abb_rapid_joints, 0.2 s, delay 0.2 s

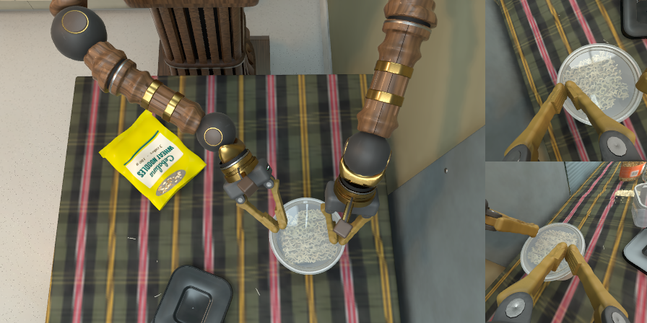R joints 84 -8 78 53 34 27 95, 665 188 138, 72 54 -44, 35 -82 -45, 0. L joints 114 28 34 66 -57 -33 15, 689 303 134, 50 -7 -87, -14 -99 0, 0. Torso joints 323. Camera 800 128 961, -30 -1 -95, 0 100 -1
T_ROB_R: MoveAbsJ [83.7,-7.7,78.5,53.3,33.7,26.7,94.9], vmax, fine, tool0;
T_ROB_R: g_MoveTo 0.0;
T_ROB_L: MoveAbsJ [114.3,28.1,33.9,66.0,-56.8,-33.2,14.6], vmax, fine, tool0;
T_ROB_L: g_MoveTo 0.0;
Set_torso [323.5];

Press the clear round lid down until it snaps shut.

T_ROB_R: MoveAbsJ [81.2,-10.2,77.8,48.6,32.6,24.7,94.8], vmax, fine, tool0;
T_ROB_L: MoveAbsJ [113.0,26.2,33.2,68.0,-60.0,-30.5,20.0], vmax, fine, tool0;
T_ROB_L: g_MoveTo 0.4;
Set_torso [324.3];
